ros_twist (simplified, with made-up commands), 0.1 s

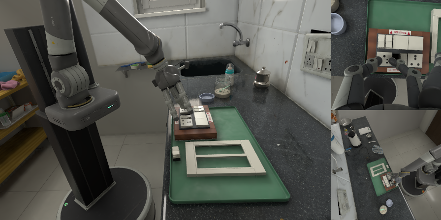R 479 231 84, 36 22 -90, 54 -84 1, 16, tips 0 -22 176, 30 125 157, 0 18 178, -30 125 157. Base. Camera 864 -397 444, -54 70 -46, 82 57 -9

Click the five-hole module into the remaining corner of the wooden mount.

twist: {linear: {x: 0.005, y: 0.002, z: -0.004}, angular: {x: 0.00, y: 0.00, z: 0.00}}
gripper: {position: 0.009}
thumb: {thumb_x: 0.000, thumb_y: 0.010, thumb_z: 0.000}
index: {index_x: 0.000, index_y: 0.000, index_z: 0.000}
middle: {middle_x: 0.000, middle_y: -0.010, middle_z: 0.000}
ring: {ring_x: 0.000, ring_y: 0.000, ring_z: 0.000}
cmd_vel: {linear: {x: 0.000, y: 0.000}, angular: {z: 0.00}}
